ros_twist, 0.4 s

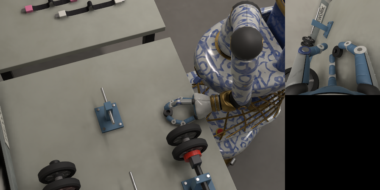R 407 170 28, 92 -29 -26, -24 9 -97, 35, tips 0 -23 146, 24 13 146, -22 12 147. Base. Camera 810 806 1537, -20 -43 -88, -93 37 3

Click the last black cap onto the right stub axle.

twist: {linear: {x: 0.000, y: 0.000, z: 0.000}, angular: {x: 0.00, y: 0.00, z: 0.00}}
gripper: {position: 0.011}
thumb: {thumb_x: 0.000, thumb_y: 0.016, thumb_z: -0.006}
index: {index_x: -0.018, index_y: -0.011, index_z: -0.009}
middle: {middle_x: 0.018, middle_y: -0.010, middle_z: -0.006}
cmd_vel: {linear: {x: 0.000, y: 0.000}, angular: {z: 0.000}}
